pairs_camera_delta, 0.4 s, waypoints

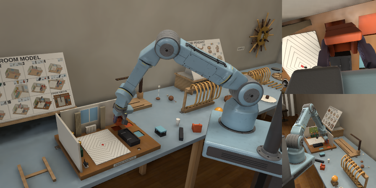R -134 141 1267, -31 75 58, 80 -12 58, 45. Base. Camera 702, 7 -91 -40

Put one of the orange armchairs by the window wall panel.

position x=-13 y=+18 z=+5 rotation rx=+0.1 ry=-0.1 rz=+0.1 grip=-9 | base forward=+0 left=+0 turn_left=+0.0
